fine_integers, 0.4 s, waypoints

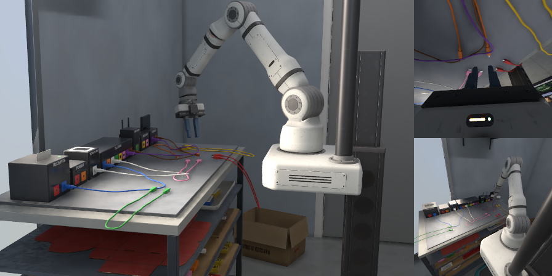R 494 -204 98, -21 27 -94, -78 -63 -1, 23. Base. Camera -19 1758 434, 22 -96 -17, -97 -23 0
49407,-20436,9841,-26660,12671,4585,2283,0,0,0

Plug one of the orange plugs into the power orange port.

48616,-21747,8519,-27323,11518,4677,2283,1,-1,1
